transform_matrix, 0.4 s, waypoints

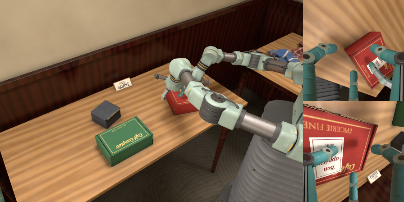R 627 -193 894, 37 41 -83, 82 27 50, 74, tips 0 -42 146, 40 23 146, -40 23 146. L 669 -60 961, 25 -29 -92, 61 -69 39, 74, tips 0 45 146, 39 -22 146, -39 -22 147. Base. Camera 345 884 1796, 31 -68 -67, -91 -42 0
right matrix: -0.432 0.821 0.375 0.627 0.870 0.270 0.412 -0.193 0.237 0.504 -0.831 0.894; gripper: 0.074; thumb: 0.000 -0.042 0.146; index: 0.040 0.023 0.146; middle: -0.040 0.023 0.146
left matrix: 0.753 0.607 0.253 0.669 0.658 -0.693 -0.295 -0.060 -0.003 0.388 -0.921 0.961; gripper: 0.074; thumb: 0.000 0.045 0.146; index: 0.039 -0.022 0.146; middle: -0.039 -0.022 0.147
base: 0.000 0.000 0.000

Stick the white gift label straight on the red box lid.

right matrix: -0.428 0.822 0.376 0.624 0.872 0.266 0.411 -0.188 0.238 0.504 -0.831 0.890; gripper: 0.083; thumb: 0.000 -0.055 0.147; index: 0.041 0.023 0.146
left matrix: 0.755 0.608 0.248 0.674 0.656 -0.699 -0.283 -0.056 0.001 0.377 -0.926 0.963; gripper: 0.075
